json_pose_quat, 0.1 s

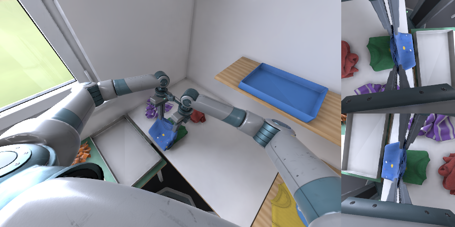R 500 117 940, -12 20 -97, 87 -45 -20, 7. L 561 231 939, -24 -2 -97, -87 45 20, 7. Base. Head 18 52. Camera 128 25 1593, 58 19 -79, 31 -95 0
{"right": {"position": [0.500, 0.117, 0.940], "rotation": [0.119, -0.853, -0.509, 0.002], "gripper": 0.007}, "left": {"position": [0.561, 0.231, 0.939], "rotation": [0.107, 0.522, -0.845, -0.054], "gripper": 0.007}, "base": [0.000, 0.000, 0.000], "head": [0.315, 0.909]}

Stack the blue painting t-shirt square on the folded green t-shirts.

{"right": {"position": [0.509, 0.112, 0.932], "rotation": [0.133, -0.851, -0.508, 0.008], "gripper": 0.005}, "left": {"position": [0.570, 0.226, 0.931], "rotation": [0.113, 0.522, -0.843, -0.069], "gripper": 0.005}}
